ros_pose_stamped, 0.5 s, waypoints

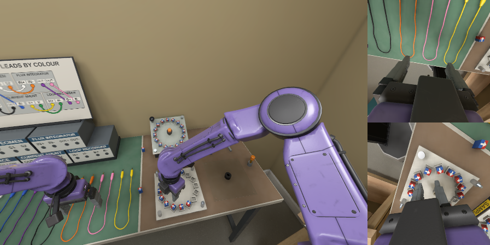R 418 -26 62, -2 3 -100, 81 59 0, 31. L 410 280 122, 0 0 -100, 0 -100 0, 94. Base. Camera 135 -17 653, 77 -16 -62, -20 -98 0
right_pose: {position: {x: 0.4181, y: -0.0265, z: 0.0622}, orientation: {x: -0.452, y: -0.892, z: -0.007, w: 0.017}}
right_gripper: {position: 0.0308}
left_pose: {position: {x: 0.4100, y: 0.2805, z: 0.1221}, orientation: {x: -1.000, y: 0.000, z: -0.002, w: 0.001}}
left_gripper: {position: 0.0940}
base: {forward: 0.0000, left: 0.0000, turn_left: 0.000}

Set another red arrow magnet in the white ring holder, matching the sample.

right_pose: {position: {x: 0.4879, y: 0.1085, z: 0.0536}, orientation: {x: -0.592, y: -0.804, z: -0.038, w: 0.049}}
left_pose: {position: {x: 0.4095, y: 0.2802, z: 0.1222}, orientation: {x: -1.000, y: 0.000, z: -0.002, w: 0.001}}
